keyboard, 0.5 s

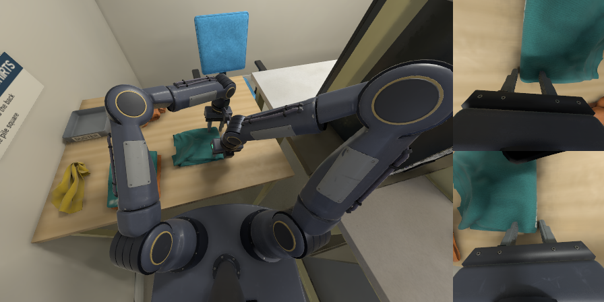R -24 554 333, -27 94 21, 94 21 25, 45. L -56 557 469, -21 98 -5, -95 -21 -25, 45. Base. Head -5 58. Camera 585, 0 85 53, 100 0 0

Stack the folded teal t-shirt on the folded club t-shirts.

R> f9 L> f10 w1
